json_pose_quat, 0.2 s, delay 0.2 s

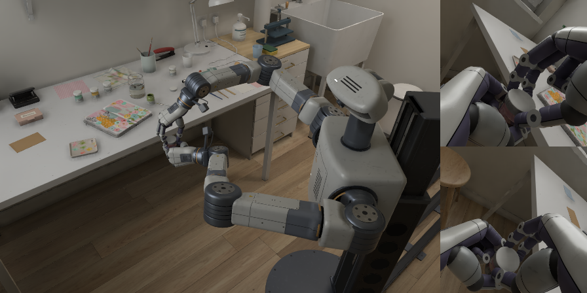R 620 -228 107, 8 -1 -100, 87 49 6, 25, tips 27 25 124, 26 69 125, 4 61 123, -10 43 56, -22 42 50. L 631 -238 73, 54 -81 -22, -83 -56 0, 8, tips 19 -27 123, 17 -54 124, 6 -46 59, -10 -43 56, -22 -42 51. Base. Camera 372 809 886, 5 -79 -61, -100 -7 1
{"right": {"position": [0.620, -0.228, 0.107], "rotation": [0.037, 0.503, 0.864, 0.013], "gripper": 0.025, "thumb": [0.027, 0.025, 0.124], "index": [0.026, 0.069, 0.125], "middle": [0.004, 0.061, 0.123], "ring": [-0.010, 0.043, 0.056], "little": [-0.022, 0.042, 0.050]}, "left": {"position": [0.631, -0.238, 0.073], "rotation": [0.296, 0.690, -0.367, 0.550], "gripper": 0.008, "thumb": [0.019, -0.027, 0.123], "index": [0.017, -0.054, 0.124], "middle": [0.006, -0.046, 0.059], "ring": [-0.010, -0.043, 0.056], "little": [-0.022, -0.042, 0.051]}, "base": [0.000, 0.000, 0.000]}

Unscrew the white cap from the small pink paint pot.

{"right": {"position": [0.618, -0.227, 0.106], "rotation": [0.038, 0.464, 0.885, 0.014], "gripper": 0.011, "thumb": [0.013, 0.072, 0.100], "index": [0.021, 0.042, 0.114], "middle": [0.005, 0.048, 0.116], "ring": [-0.010, 0.043, 0.055]}, "left": {"position": [0.629, -0.241, 0.072], "rotation": [0.302, 0.686, -0.378, 0.544], "gripper": 0.000, "thumb": [0.016, -0.074, 0.097], "index": [0.026, -0.015, 0.096], "middle": [0.006, -0.045, 0.064], "ring": [-0.011, -0.042, 0.056], "little": [-0.021, -0.041, 0.051]}}
